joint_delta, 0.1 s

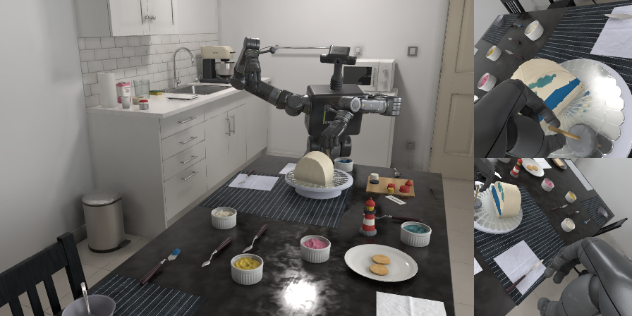R joints 49 118 7 101 119 -90 12, 333 -449 395, 0 0 -100, 100 1 0, 27, tips 15 26 125, 24 68 125, 6 68 125, -10 40 66, -21 39 59. L joints 110 -4 -85 54 89 -61 7, 621 -160 155, 0 0 -100, -61 79 0, 2, tips 14 -35 125, 16 -58 126, 6 -45 66, -10 -41 59, -22 -41 53. Torso joints 149. Base. Camera 2330 -579 664, -96 2 -29, 2 100 -2

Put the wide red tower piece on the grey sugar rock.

R500500500500500500500501t500499500i500500500m500499500r500500499l500500499 L500502500503500500502509t500506499i499493499m500500502r500500502l501502503 B500500500
